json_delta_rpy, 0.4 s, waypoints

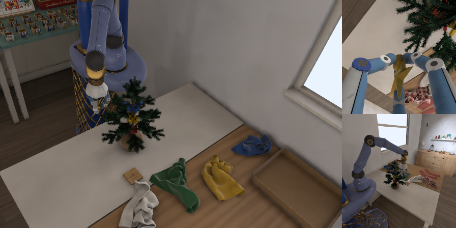R 400 -305 304, -4 3 -100, 95 30 -3, 15, tips 0 -14 146, 13 8 146, -15 9 146. Base. Camera 1257 -789 1211, -48 55 -68, 66 74 13

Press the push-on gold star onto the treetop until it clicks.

{"arm": {"position": {"x": 3.0, "y": 90.1, "z": 118.3}, "rotation": {"roll": 1.8, "pitch": 2.0, "yaw": 11.3}, "grip": 0.00, "thumb": {"thumb_x": 0.0, "thumb_y": 11.7, "thumb_z": -5.9}, "index": {"index_x": -16.7, "index_y": -9.6, "index_z": -9.7}, "middle": {"middle_x": 16.0, "middle_y": -9.0, "middle_z": -9.0}}}
